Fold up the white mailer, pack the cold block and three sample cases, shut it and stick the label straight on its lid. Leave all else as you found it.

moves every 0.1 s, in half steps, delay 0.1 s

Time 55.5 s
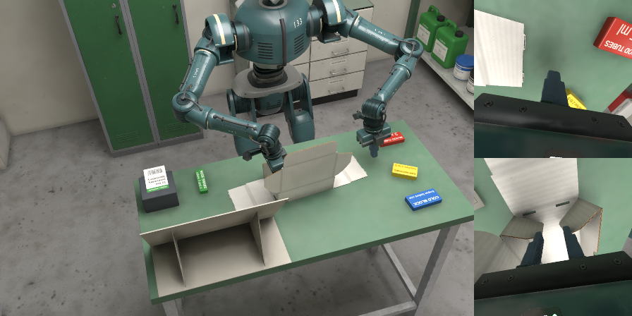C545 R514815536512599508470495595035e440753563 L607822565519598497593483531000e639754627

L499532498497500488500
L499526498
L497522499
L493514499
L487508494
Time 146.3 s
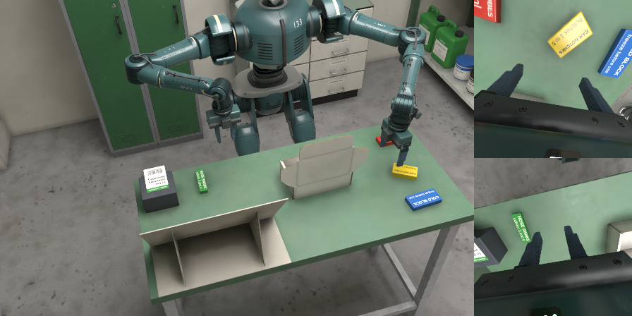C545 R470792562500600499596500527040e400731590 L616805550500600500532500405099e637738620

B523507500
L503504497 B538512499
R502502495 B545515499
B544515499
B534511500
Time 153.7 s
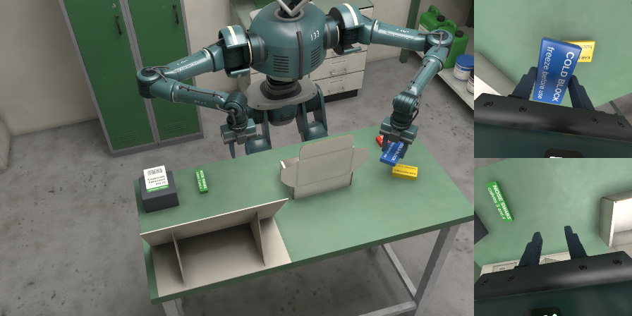C545 R483792542500600500596500527040e413732570 L613803554500600500587500451055e657736612

L423504561502462499500
L415504536503462501500
L409506515503462501500
L400506492500462500500
L397506479500462500500
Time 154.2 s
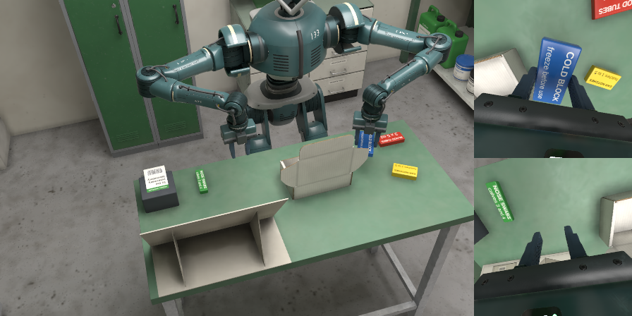C545 R483792542500600499596500527040e413731570 L593804562500600500598500480055e654737606

L395506469500462500500e432508415
L398506465500464500500e422506419
L403506468500466500500e420510429
L412506473500468500500e428510443
L431504478500476500500
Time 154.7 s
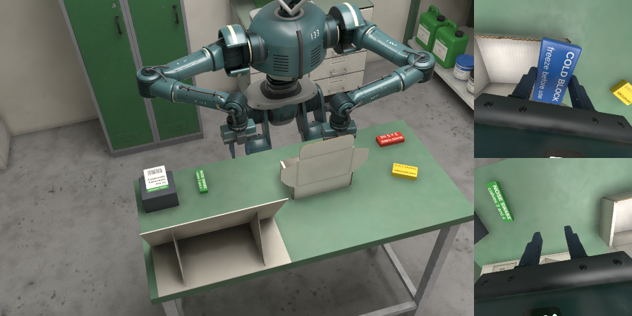C545 R483792542500600500596500527040e413731570 L566806553501600500599499513055e635739585

L453502484500484500500
L477500492
L492500497499496503500
hold
hold
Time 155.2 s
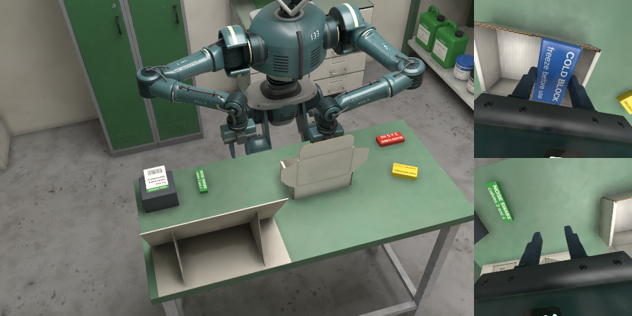C545 R483792542500600499596500527040e413732570 L557806550500600500597500524055e625741578

L510506487500498500500
L516514476500494500500
L515526479
L508538488500498500500
L502548495
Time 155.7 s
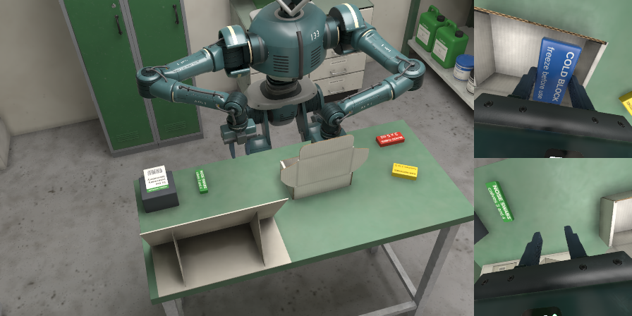C545 R483792542500600500596500527040e413732570 L560810547500600500596500526055e626743579

L502554499
L500550500
L500544500
L498532501
L500520500
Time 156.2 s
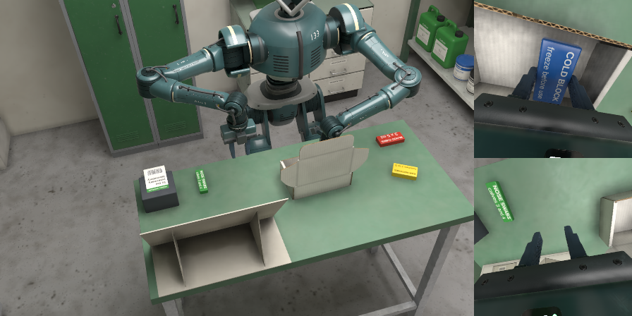C545 R483792542500600500596500527040e413732570 L560824546500600500596500527055e624751579

L500514500e496502500
L500512500500498500517e497496499
Le497500499
hold
L500500500
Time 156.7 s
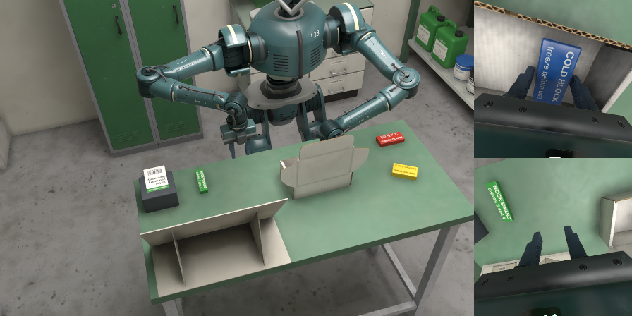C545 R483792542500600500596500527040e413731570 L560827546500600500596500527068e624751579

hold
hold
L502478499
L502454499
L500426500
L501412502500502500515
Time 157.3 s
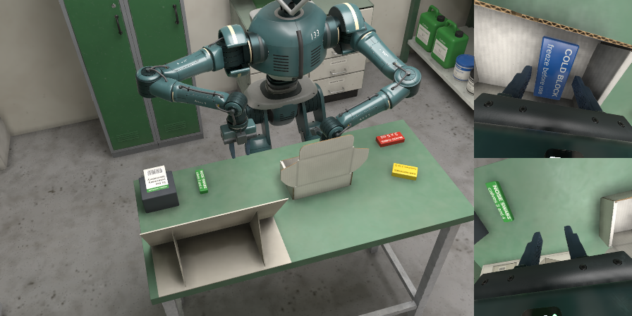C545 R483792542500600500596500527040e413731570 L561822546500600500596500528072e625749579

L506416504500506500500e511452500
L514432509500510500500
L532460520500520500500
L547484531500532500500
L556498538500538500500
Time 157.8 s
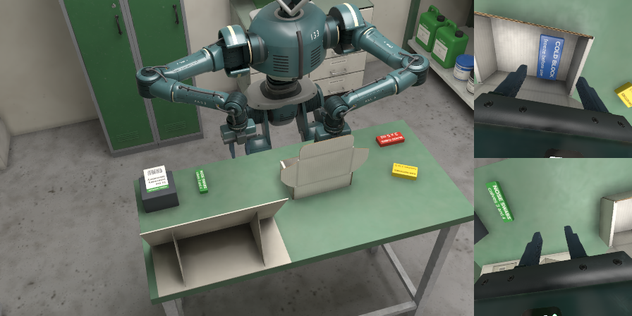C545 R483792542500600500596500527040e413732570 L564803549500600500598500519087e630739581

L559502539500540500500
L559504539502540499500
L558504537502540499500e550492549
L558504537500538500500e547492552
L559504539500538500500e546494557
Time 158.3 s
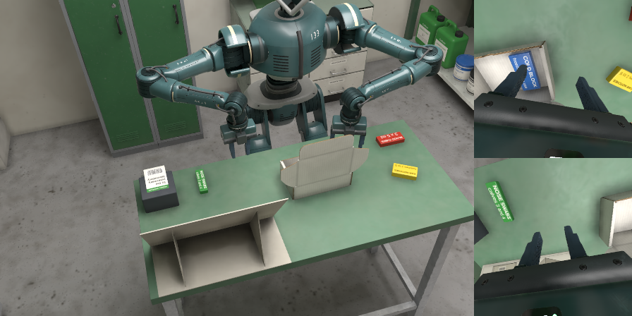C545 R483792542500600499596500527040e413731570 L581803560500600500598500479087e647737596

L559504541500540500500e543494560
L558502537500540500500
L558502537500540500500
L559504539500540500500
L559504539500540500500
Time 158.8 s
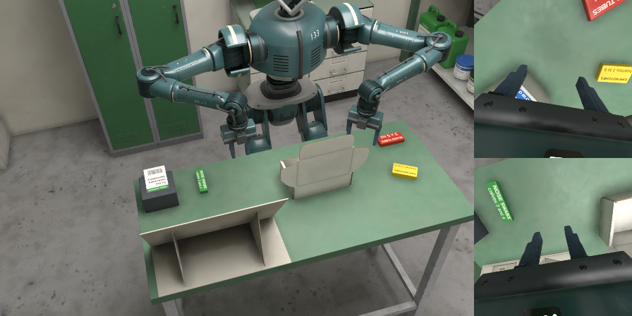C545 R483792542500600500596500527040e413731570 L595804569500600500586500449087e656737610

L559504539500540500500
L556506538500540500500
L556508538500540500500
L555512536500538500500
L555516536500538500500
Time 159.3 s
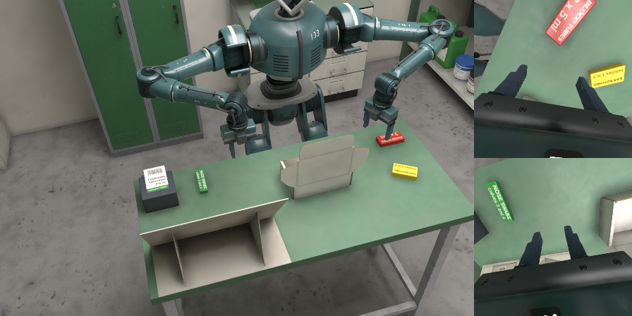C545 R483792542500600500596500527040e413731570 L610806580500600500561500421087e663737631

L555522536500540500500
L553524537500540500500
L547522531500534500500
L537516524500528500500
L520510513500516500500
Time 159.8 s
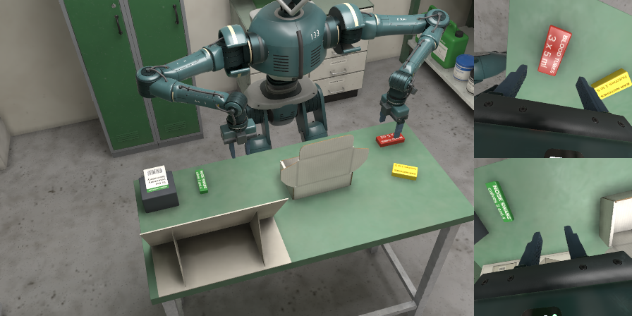C545 R483792542500600499596500527040e413731570 L625811590500600500528500404087e664738652

hold
hold
hold
L502516499500500500497
L503534501
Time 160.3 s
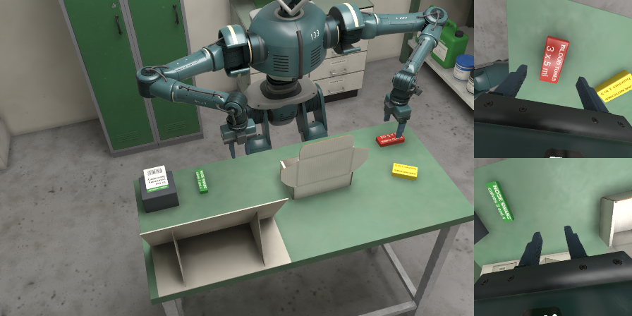C545 R483792542500600499596500527040e413731570 L627813591500600500524500403087e664738653

L501544502500500500497
L501542502
L501538502500500500497
L500532500e502498484
L500528500500500500497e500500485
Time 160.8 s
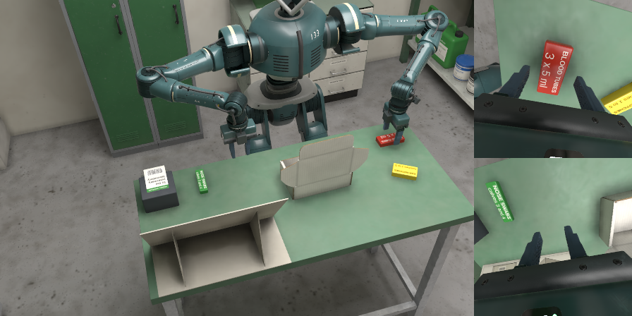C545 R483792542500600499596500527040e413731570 L627823592500600500524500403078e664740650

L500522500
L501514502500500500497
L502504499
L500500500500500500497
hold
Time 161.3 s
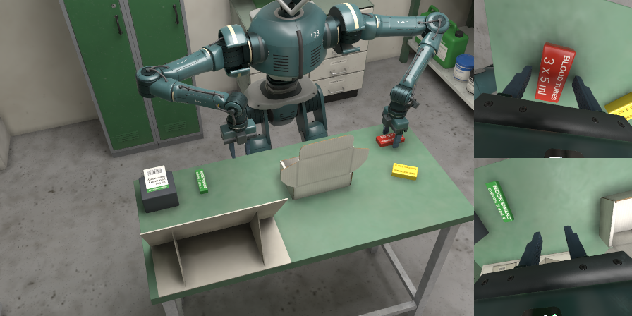C545 R483792542500600499596500527040e413731570 L627827592500600500524500403069e664740648

L500500500500500500497
hold
L500500500500500500497
hold
L500500500500500500497
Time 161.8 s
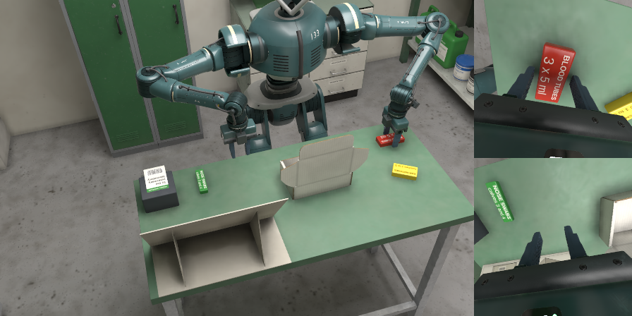C545 R483792542500600499596500527040e413731570 L627827592500600500524500403063e664740648

hold
L500500500500500500497
hold
L500500500500500500497
hold
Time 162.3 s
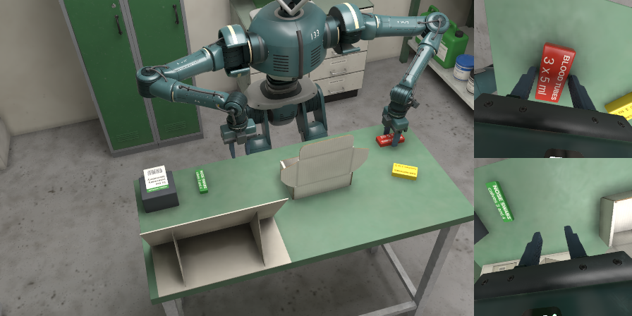C545 R483792542500600499596500527040e413731570 L627827592500600500524500403054e664740648

L500500500500500500497
hold
L500500500500500500497
hold
L500500500500500500497
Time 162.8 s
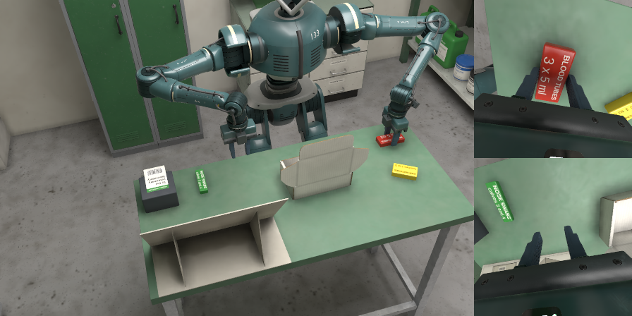C545 R483792542500600499596500527040e413731570 L627827592500600500524500403048e664740648

hold
L500500500500500500497
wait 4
L499478498
L497456497500496500500
L491434493500484500500
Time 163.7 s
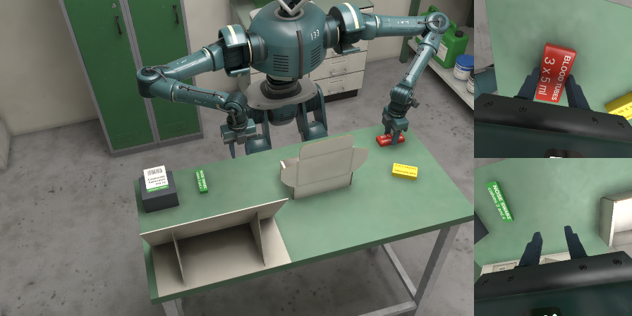C545 R483792542500600500596500527040e413731570 L627826592500600500524500403045e664740648

L481422490500472500500
L472422483502466499500
L464432480502464499500
L450452472502462499500
L437472467500462500500
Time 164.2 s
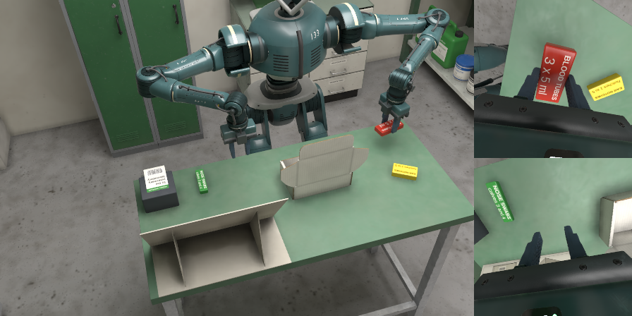C545 R483792542500600499596500527040e413731570 L622807588500600500547500411045e665737647

L427488458500462500500e490492400
L422500456502462499500e482494391
L419504455502462499500e473496388
L418504455500460500500
L418502455500460500500
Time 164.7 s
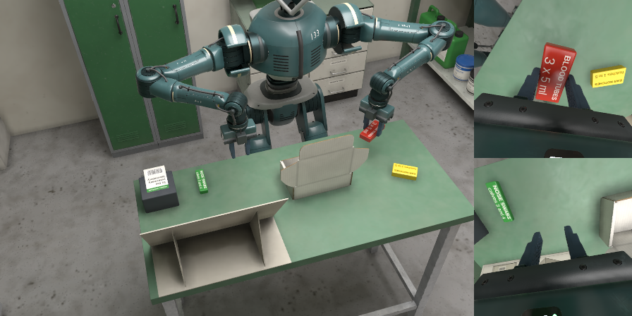C545 R483792542500600499596500527040e413731570 L600804576500600500577500436045e659736615

L419504455500462500500
L419504455500462500500
L419504453500462500500
L418504455500462500500
L417502453498462501500e428506428
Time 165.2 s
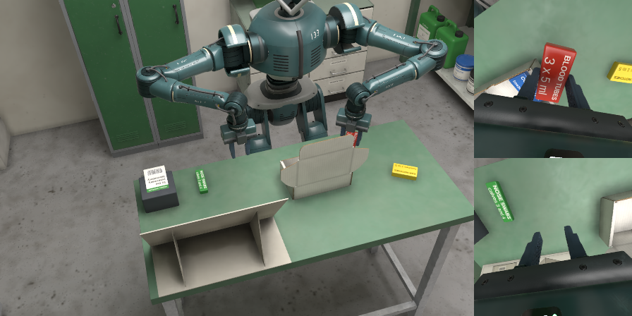C545 R483792542500600499596500527040e413731570 L578805564500600501594500466045e643739592

L419502453498462501500e430506438
L419502455500462500500e425504442
L418504455500462500500e424510449
L419504455500462500500e421510454
L421502454498462501500
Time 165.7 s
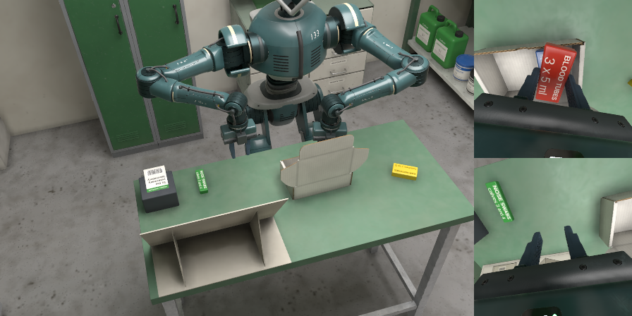C545 R483792542500600499596500527040e413731570 L556806551500600501600500501045e622741577

L427504458497466499500
L439500466500472500500
L456500477500480500500
L478500487498490501500
hold
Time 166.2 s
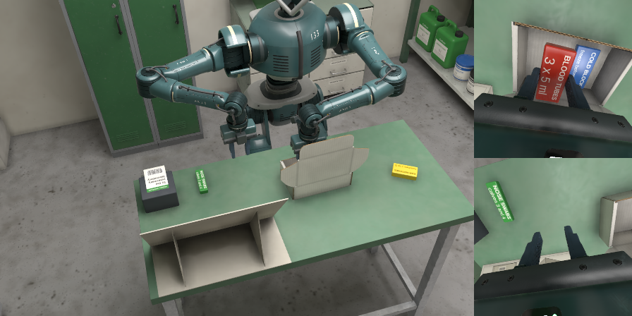C545 R483792542500600499596500527040e413731570 L541806542500600501597499526045e609742571

hold
hold
L502516495
L504532490
L503548492
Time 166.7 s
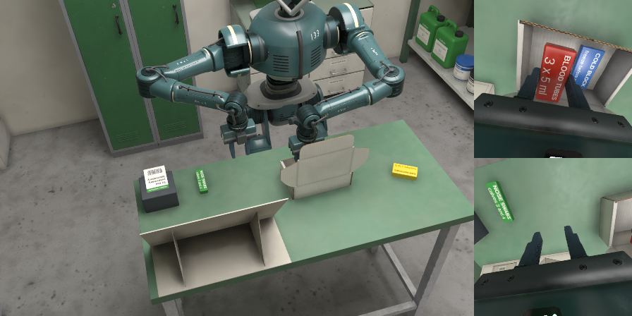C545 R483792542500600499596500527040e413731570 L540807541500600500596500527045e608743571

L501558497
L498560501
L500552500e493522503
L500540500
L500526500
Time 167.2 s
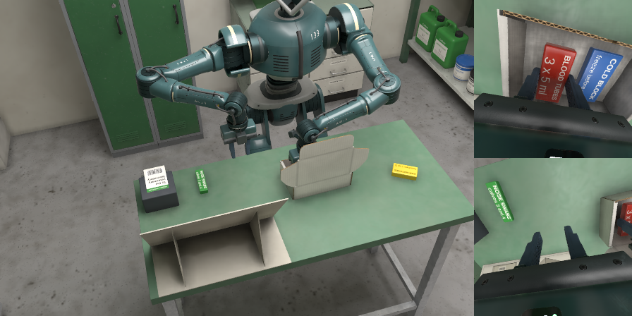C545 R483792542500600499596500527040e413731570 L541823540500600500596500527045e606751572

L500518500
L500512500500500500517
L500508500
hold
hold
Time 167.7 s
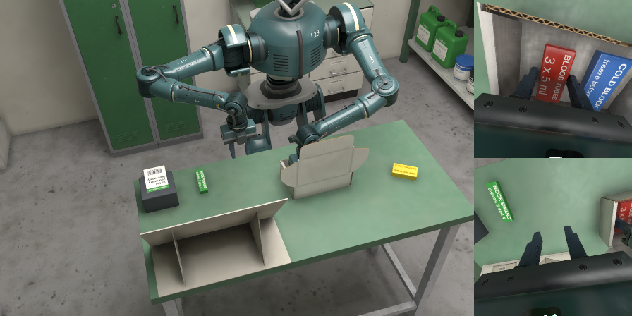C545 R483792542500600499596500527040e413731570 L541827540500600500596500527061e605753572

hold
hold
L500480500
L500456500
L502430499
L502414499500500500533e513450495
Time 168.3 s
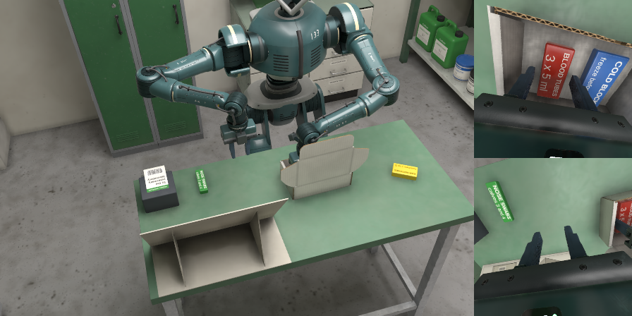C545 R483792542500600499596500527040e413731570 L541821540500600500596500527062e607749572

L507410501498500501500
L519418503496498500500
L544434508488494498500
L567448512481490497500
L586454515477488496500
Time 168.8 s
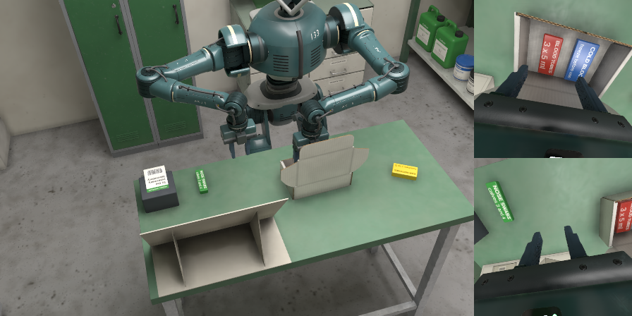C545 R483792542500600500596500527040e413731570 L545801541500600495596501529088e614739572

L595452518474488495500
L598452519473488496500e588460558
L595452518473488496500
L595452518473486496500
L597452517474486495500
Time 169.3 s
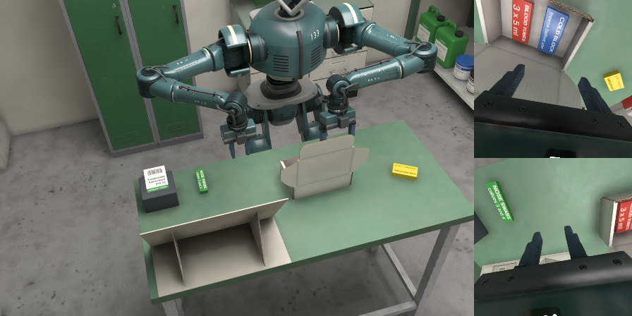C545 R483792542500600500596500527040e413731570 L570788546505596471592507538095e637730586

L600452518474486495500
L597452515473486498500
L589456501476486499500e555492590
L576464480478484500500e536494568
L560478450484482504500e515498533
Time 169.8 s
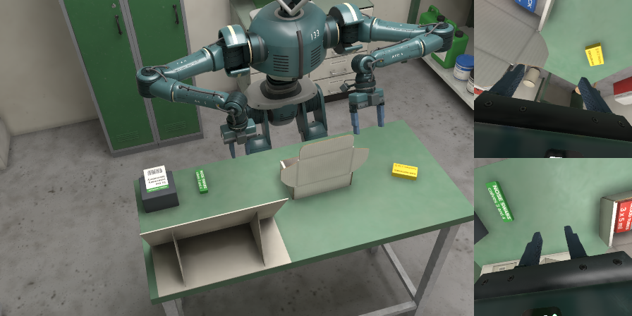C545 R483792542500600499596500527040e413731570 L595775550512586450587515547095e655727610

L546488421491480510500
L535496404494480513500
L528500398496478512500
L528504398497478514500
L529510406500478515500e477508458
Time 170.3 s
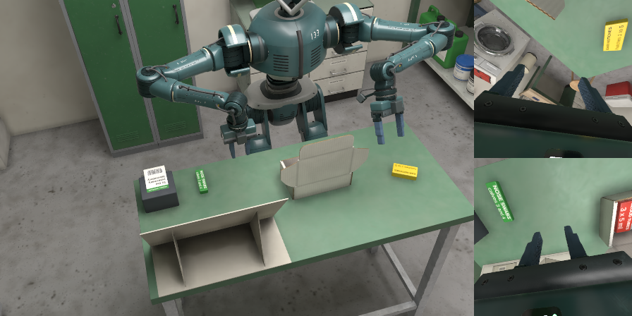C545 R483792542500600499596500527040e413731570 L609772528516582445573527562095e654728607

L532524434504478516500e480508467
L532536466510478515500
L533554506519480514500
L533568539525482514500
L535576561529482514500
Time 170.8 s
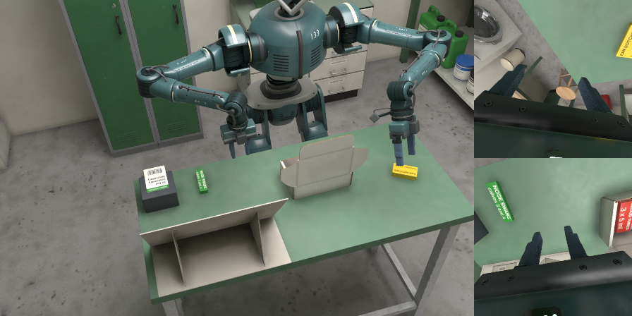C545 R483792542500600499596500527040e413731570 L617779517514588455557530576095e652731603

L533580573531482513500
L531580578531484513500
L531578578531486513500e517516532
L530572574531486513500
L528564564529486512500
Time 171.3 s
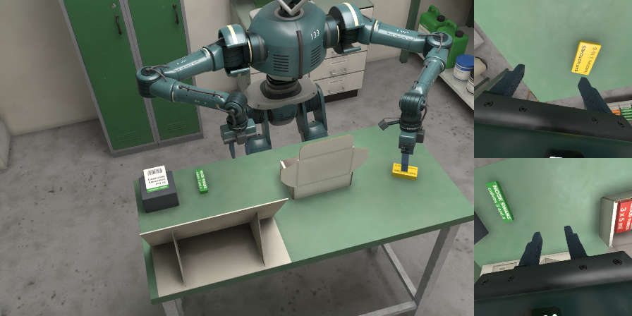C545 R483792542500600500596500527040e413731570 L625800536507598482541513590095e656738611

L520552550521490509500
L515536537515492505500
L507518519508496503500
hold
hold
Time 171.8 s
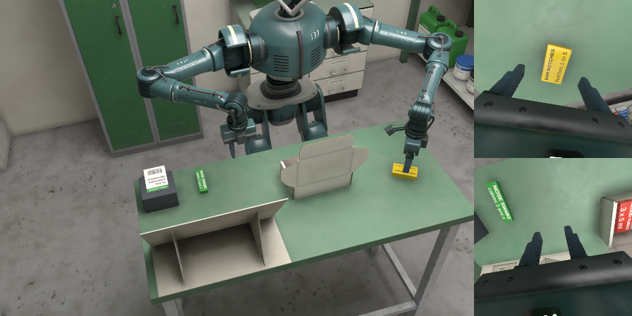C545 R483792542500600499596500527040e413731570 L630812548500600500533500595095e658742615

hold
L503516501500500500497
L506532504
L509542505500500500497
L508542503
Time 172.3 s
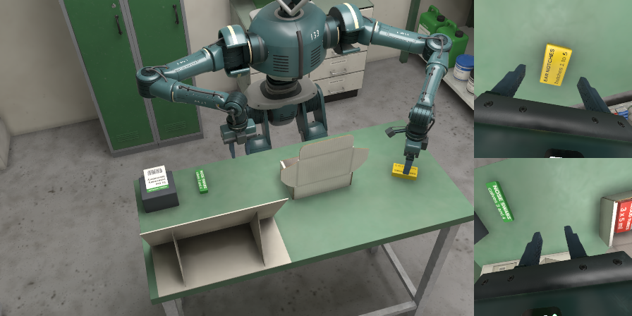C545 R483792542500600499596500527040e413732570 L631816548500600500533500595092e658743615

L503540501500500500497
L500534500
L500530500500500500497
L500524500
L501514502500500500497
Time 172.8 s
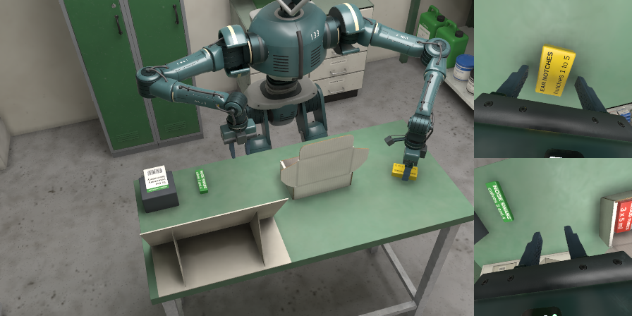C545 R483792542500600499596500527040e413731570 L632826548500600500533500595082e657747614

hold
L500500500499500498497
hold
L500500500500500500497
hold
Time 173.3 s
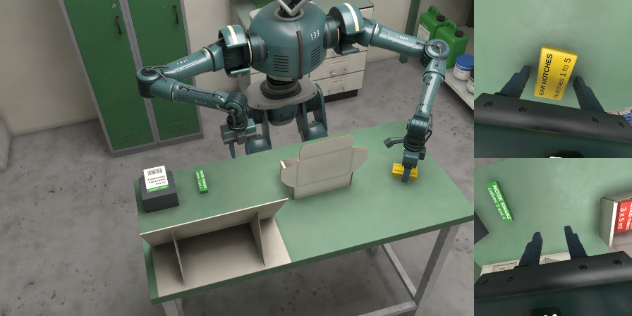C545 R483792542500600499596500527040e413731570 L632827549500600500533500594073e657748614

L500500500500500500497
hold
L500500500500500500497
hold
L500500500500500500497
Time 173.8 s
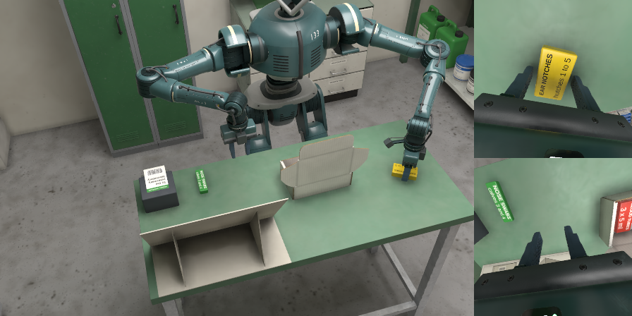C545 R483792542500600499596500527040e413731570 L632827549500600500533500594067e657748614

hold
L500500500500500500497
hold
L500500500500500500497
hold
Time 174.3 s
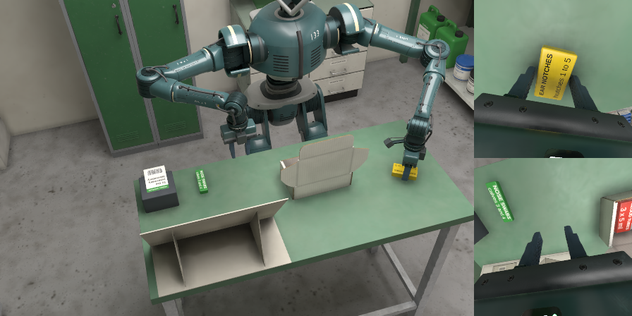C545 R483792542500600499596500527040e413731570 L632827549500600500533500594061e657748614

L500500500500500500497
hold
L500500500500500500497
hold
L500500500500500500497
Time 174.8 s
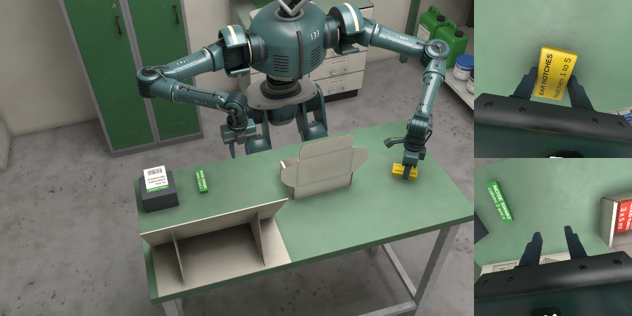C545 R483792542500600499596500527040e413731570 L632827549500600500533500594052e657748614

hold
L500500500500500500497
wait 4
L500480500500502500500
L502460499500508500500
L502456499500520500500e504478505
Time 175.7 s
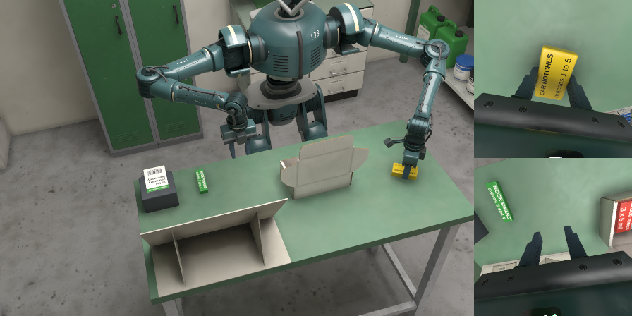C545 R483792542500600500596500527040e413731570 L632825549500600500534500594049e658746615

L500464500500530500500e504480505
L499468498500534500500e503482503
L500474500500536500500e503486503
L500472500500536500500
L500474500500536500500
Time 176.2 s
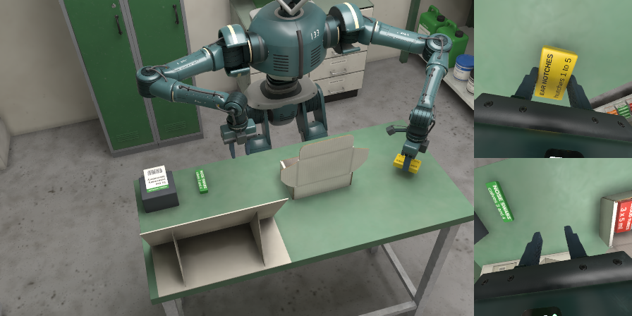C545 R483792542500600500596500527040e413731570 L632816549500600500559500581049e658742616

L500472500500536500500
L500474500500536500500
L500474500500536500500
L500474500501536502500
L500472500501536502500
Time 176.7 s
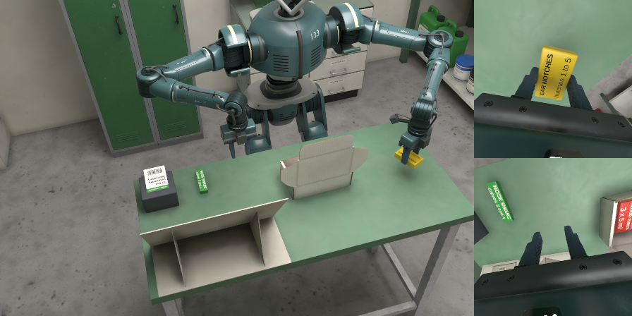C545 R483792542500600499596500527040e413731570 L632809549501600500581499559049e659740616

L499472498500536500500
L500474500500536500500
L500476500498532501500
L500484500500520500500
hold
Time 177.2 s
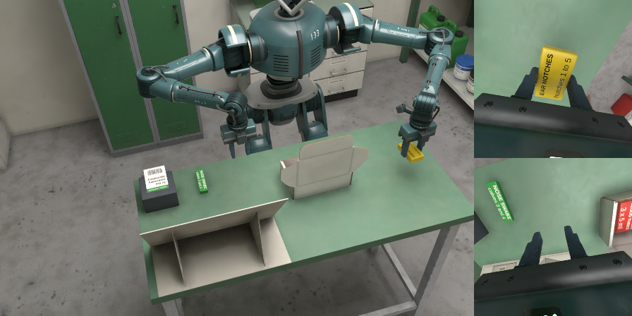C545 R483792542500600500596500527040e413731570 L632802549500600500595500530049e659738617

hold
hold
B499499500
B495495500
B487488500
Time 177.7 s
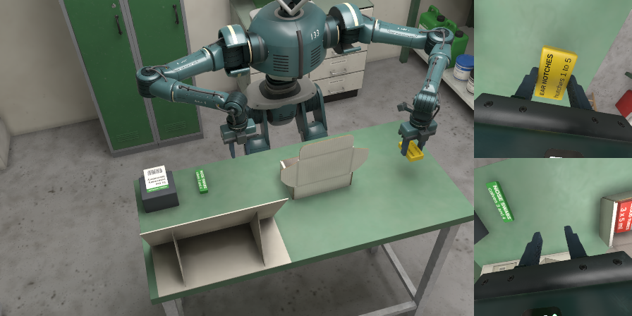C545 R483792543500600500596500527040e413731570 L632802549500600501596500527049e659738617

B478480500
B471474500
B467470500
B466469500
B469471500
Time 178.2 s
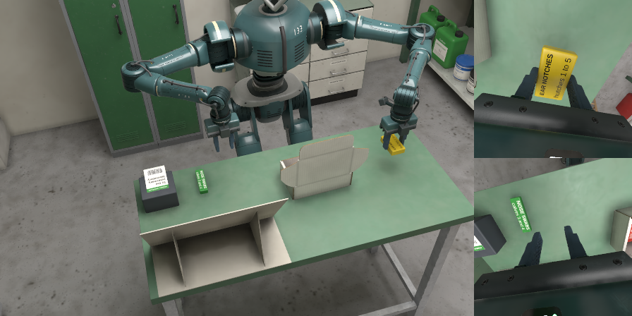C545 R465792554500600500596500527040e395731581 L614802560500600501596500527049e641738628

B474476500
B482483500
B491492500
hold
hold
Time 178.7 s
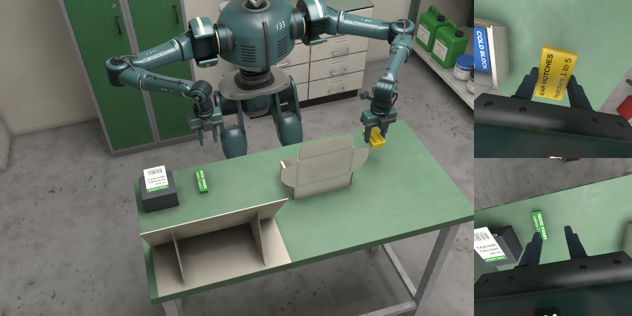C545 R455792560500600499596500527040e385731588 L604801566500600500596499527049e631738634

hold
hold
hold
hold
L484502493
